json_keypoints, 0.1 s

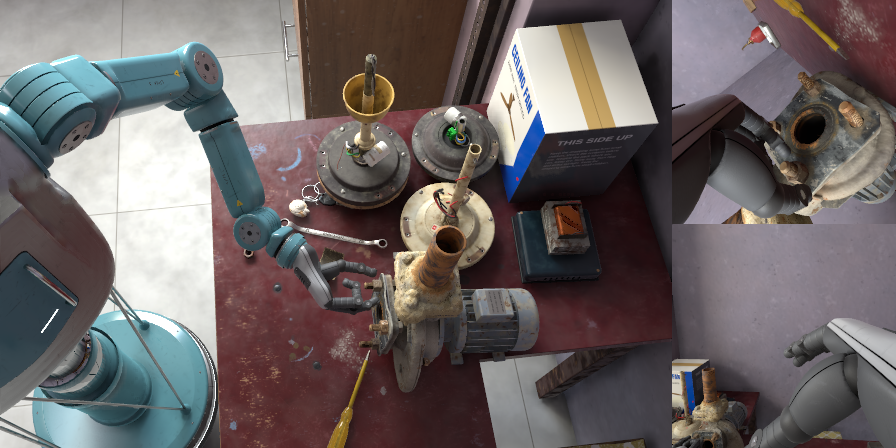R 425 -83 556, -12 79 -60, 81 43 40, 96, tips 15 -12 123, 21 106 124, 4 106 125. L 438 434 141, 73 67 -15, -68 74 -1, 21, tips 15 -22 124, 16 -73 125, 6 -44 74. Camera 633 92 1256, -26 32 -91, 78 63 0
{"right": {"points": [439.5, -178.3, 627.4, 377.9, -108.2, 532.2, 471.6, -58.3, 579.0], "thumb": [15.0, -12.0, 123.1], "index": [21.2, 105.6, 124.3], "middle": [4.0, 106.3, 125.3]}, "left": {"points": [350.2, 353.5, 158.7, 423.7, 448.8, 140.6, 451.7, 418.4, 141.0], "thumb": [15.3, -21.9, 124.1], "index": [15.6, -72.8, 125.2], "middle": [6.2, -43.5, 74.5]}}

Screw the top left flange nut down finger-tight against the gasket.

{"right": {"points": [439.5, -178.4, 627.4, 377.8, -108.3, 532.3, 471.5, -58.4, 579.0]}, "left": {"points": [350.1, 353.6, 158.8, 424.7, 446.8, 135.9, 450.9, 420.3, 145.7], "thumb": [15.3, -21.9, 125.1], "index": [14.6, -72.8, 125.2], "middle": [6.2, -43.5, 73.5]}}
